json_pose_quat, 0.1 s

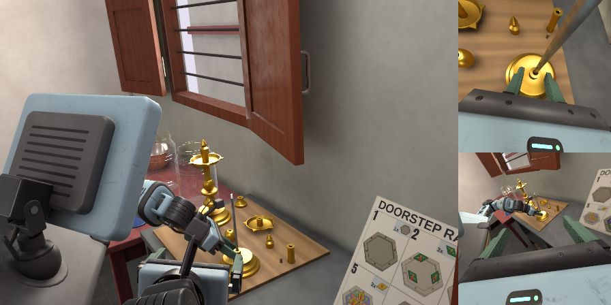R 405 -57 361, 20 94 -28, 96 -24 -11, 110. L 496 397 61, 66 4 -75, 7 -100 0, 41. Base. Camera 420 -587 718, 9 94 -34, 99 -12 -9
{"right": {"position": [0.405, -0.057, 0.361], "rotation": [0.405, -0.650, -0.464, -0.445], "gripper": 0.110}, "left": {"position": [0.496, 0.397, 0.061], "rotation": [0.011, -0.934, -0.035, -0.355], "gripper": 0.041}, "base": [0.000, 0.000, 0.000]}

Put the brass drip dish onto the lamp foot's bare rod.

{"left": {"position": [0.483, 0.400, 0.084], "rotation": [0.014, -0.934, -0.043, -0.355]}}
